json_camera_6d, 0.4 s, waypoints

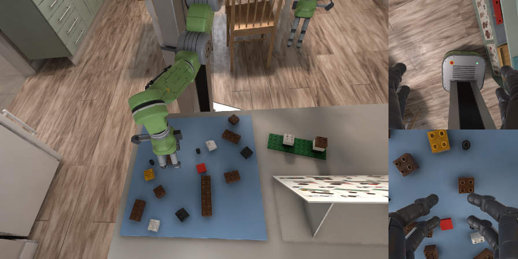R -72 87 694, 13 55 82, -8 -82 56, 39, tips 18 -28 146, 18 28 147, -18 28 146, -18 -28 146. L 444 -410 901, 13 55 83, -42 78 -45, 126, tips 18 74 147, 18 -74 147, -18 -74 147, -18 74 147. Base. Camera 1565, -13 -55 -83
{"right": {"position": [-0.072, 0.087, 0.694], "rotation": [-0.988, 0.141, 0.066, -0.080, -0.823, 0.562], "gripper": 0.039, "thumb": [0.018, -0.028, 0.146], "index": [0.018, 0.028, 0.147], "middle": [-0.018, 0.028, 0.146], "ring": [-0.018, -0.028, 0.146]}, "left": {"position": [0.444, -0.410, 0.901], "rotation": [0.897, 0.292, -0.331, -0.422, 0.785, -0.454], "gripper": 0.126, "thumb": [0.018, 0.074, 0.147], "index": [0.018, -0.074, 0.147], "middle": [-0.018, -0.074, 0.147], "ring": [-0.018, 0.074, 0.147]}, "base": [0.000, 0.000, 0.000]}

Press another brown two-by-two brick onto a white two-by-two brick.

{"right": {"position": [-0.109, 0.083, 0.724], "rotation": [-0.985, 0.165, 0.038, -0.115, -0.816, 0.566], "gripper": 0.039, "thumb": [0.018, -0.027, 0.147], "index": [0.018, 0.028, 0.147], "middle": [-0.018, 0.028, 0.146], "ring": [-0.018, -0.029, 0.147]}, "left": {"position": [0.444, -0.410, 0.901], "rotation": [0.898, 0.292, -0.330, -0.422, 0.785, -0.454], "gripper": 0.126, "thumb": [0.018, 0.074, 0.147], "index": [0.018, -0.074, 0.147], "middle": [-0.018, -0.074, 0.147], "ring": [-0.018, 0.074, 0.147]}, "base": [0.000, 0.000, 0.000]}
